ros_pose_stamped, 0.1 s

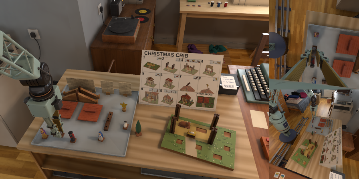R 740 185 69, 0 0 -100, 100 1 0, 18. Base. Camera 185 -286 888, 73 13 -67, 16 -99 -2
pose: {position: {x: 0.7399, y: 0.1845, z: 0.0694}, orientation: {x: -0.704, y: -0.710, z: -0.001, w: 0.002}}
gripper: {position: 0.0181}
base: {forward: 0.0000, left: 0.0000, turn_left: 0.000}

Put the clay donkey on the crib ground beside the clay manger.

pose: {position: {x: 0.7398, y: 0.1845, z: 0.0746}, orientation: {x: -0.704, y: -0.710, z: -0.002, w: 0.001}}
gripper: {position: 0.0005}
base: {forward: 0.0000, left: -0.0001, turn_left: 0.000}
